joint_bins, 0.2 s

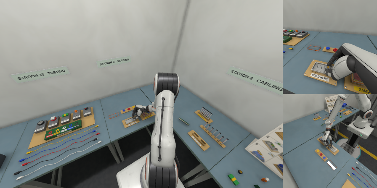R joints 35 37 119 -80 -52 98, 559 -97 41, 0 59 -81, 100 -5 -3, 2, tips 21 48 177, 23 81 178, 9 62 98, -14 58 88, -30 57 79. Torso joints 540. Camera 16 114 837, 67 -37 -64, -48 -88 0

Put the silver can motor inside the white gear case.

128 128 128 128 128 128 0 127 127 129 128 128 128 128 128 128 128 128 128 128 128 128 128
